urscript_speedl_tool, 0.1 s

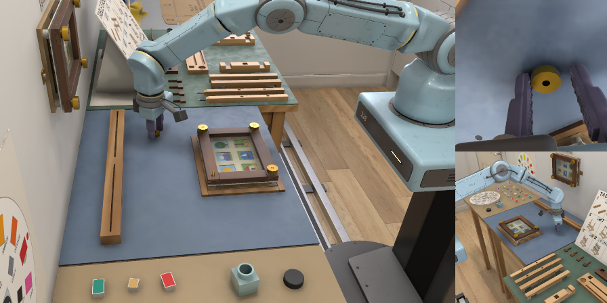R -155 623 980, 0 100 1, 36 0 93, 33. Base. Camera 640, 3 56 83, 100 -6 0

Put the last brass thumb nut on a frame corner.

speedl(in_tool([0.000, 0.000, 0.000, 0.00, 0.00, 0.00]), a=5)
rq_move(183)
set_base([0.000, 0.000, 0.00])
